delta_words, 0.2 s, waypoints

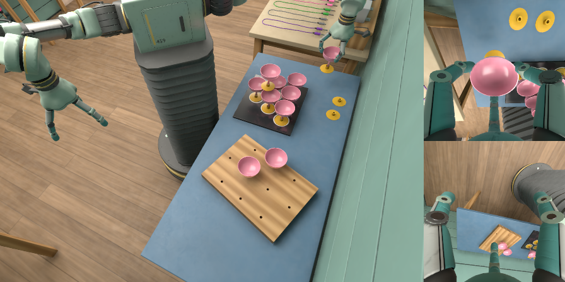R -446 566 459, 0 100 0, 67 0 75, 142, tips 0 -82 147, 71 41 147, -71 41 147. L 485 758 924, 0 100 0, 5 0 -100, 75, tips 0 45 146, 40 -23 146, -39 -23 146. Base. Camera 952, -6 84 54, 100 8 0

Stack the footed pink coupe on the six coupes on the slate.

R right 0 L left 64 up 21 near 30 cw 3 close 15t500488498i483510496m517510496 B500500500
